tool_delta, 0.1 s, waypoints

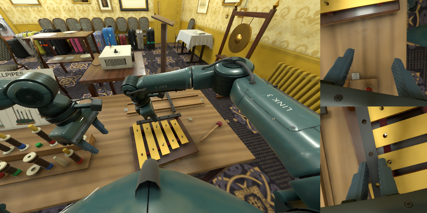R -25 400 343, 36 93 10, 25 1 -97, 17. L -205 328 183, 26 97 -1, -8 1 -100, 60. Base. Camera 504, 0 69 73, 100 0 0

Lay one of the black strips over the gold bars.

R490507496499500504484 L501499500500500499500 B501500500
